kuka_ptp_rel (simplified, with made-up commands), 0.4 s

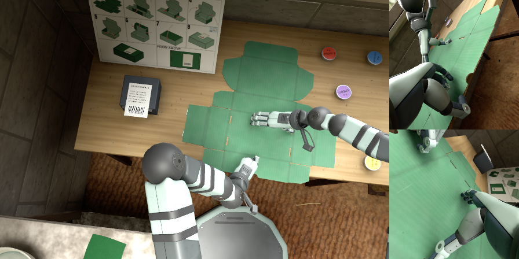R joints 102 14 27 79 -8 -21 -84, 535 -62 -2, 3 0 -100, 21 98 1, 81, tips 13 -31 89, 18 110 89, 3 111 90, -11 111 87. L joints 102 16 35 127 6 54 -47, 387 27 0, 12 -7 -99, -82 55 -13, 26, tips 15 -13 91, 13 -66 92, 5 -37 62, -8 -34 55. Torso joints 682. Base. Camera 283 216 1040, 22 -1 -97, 1 -100 1

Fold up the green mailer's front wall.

R: PTP_REL {A1 -0.06, A2 -0.01, A3 0.00, A4 -0.12, A5 -0.02, A6 -0.08, A7 0.00}
R: SET_middle({middle_x 0.4, middle_y -1.2, middle_z -0.3})
L: PTP_REL {A1 0.11, A2 -0.02, A3 -0.04, A4 -1.07, A5 -0.13, A6 -1.16, A7 -0.10}
L: GRIP(24.8)
L: SET_thumb({thumb_x -1.1, thumb_y 0.0, thumb_z -0.5})
